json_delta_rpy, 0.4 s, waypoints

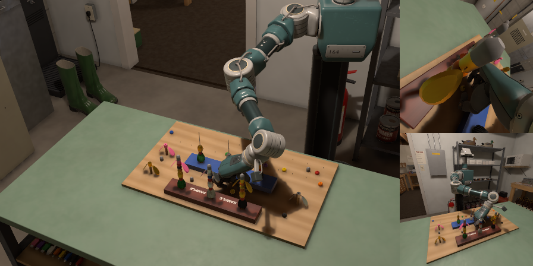R 642 -349 22, -9 1 -100, -10 -100 0, 17, tips 17 25 107, 17 69 108, 6 44 74, -10 40 66, -21 39 60. Base. Camera 1659 -247 1054, -77 -14 -62, -13 99 -6

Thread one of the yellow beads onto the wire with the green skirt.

{"arm": {"position": {"x": 0.9, "y": 0.1, "z": -13.1}, "grip": 0.08, "thumb": {"thumb_x": 1.0, "thumb_y": 5.0, "thumb_z": 0.0}, "index": {"index_x": 1.0, "index_y": -8.3, "index_z": 0.1}, "middle": {"middle_x": -0.3, "middle_y": 0.1, "middle_z": -0.7}, "ring": {"ring_x": 0.0, "ring_y": 0.0, "ring_z": 0.1}, "little": {"little_x": 0.2, "little_y": 0.0, "little_z": 0.1}}}
